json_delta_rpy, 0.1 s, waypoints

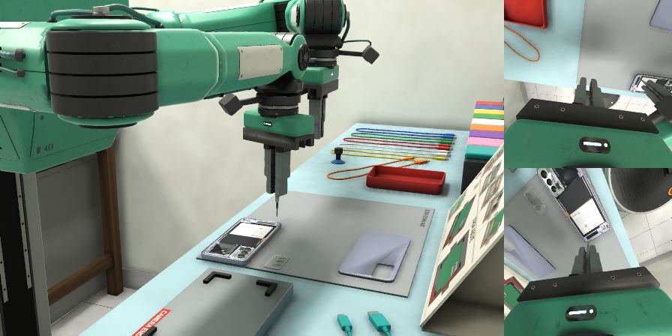R 507 27 71, 0 0 -100, -93 36 0, 8. L 521 199 131, -1 0 -100, -1 -100 0, 8. Base. Camera 807 -786 337, -38 89 -26, 92 39 0

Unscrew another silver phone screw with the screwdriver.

{"right": {"position": {"x": 0.0, "y": -0.2, "z": 0.3}, "rotation": {"roll": 0.3, "pitch": -0.3, "yaw": -43.1}, "grip": 0.00}, "left": {"position": {"x": 0.2, "y": -0.6, "z": -0.2}, "rotation": {"roll": -0.2, "pitch": -0.1, "yaw": -0.1}}, "base": {"forward": 0.0, "left": 0.3, "turn_left": 0.0}}
